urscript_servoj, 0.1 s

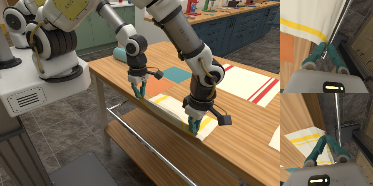R joints 71 45 20 100 -22 39 -131, 309 -529 962, 1 0 -100, -100 -3 -1, 2. L joints -50 56 16 77 -16 44 -15, 303 -280 963, 1 -10 -99, -100 -9 0, 2. Torso joints 760. Camera -76 -713 1344, 55 63 -54, 75 -66 0
servoj([1.2320, 0.7797, 0.3422, 1.7443, -0.3785, 0.6766, -2.2852]) # right
rq_move(249) # right
servoj([-0.8782, 0.9745, 0.2870, 1.3434, -0.2774, 0.7644, -0.2601]) # left
rq_move(249) # left
set_torso([0.760])

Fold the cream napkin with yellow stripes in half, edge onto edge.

servoj([1.2205, 0.7838, 0.3435, 1.7303, -0.3770, 0.6863, -2.2772]) # right
rq_move(245) # right
servoj([-0.8647, 0.9736, 0.2918, 1.3416, -0.2769, 0.7598, -0.2762]) # left
rq_move(255) # left
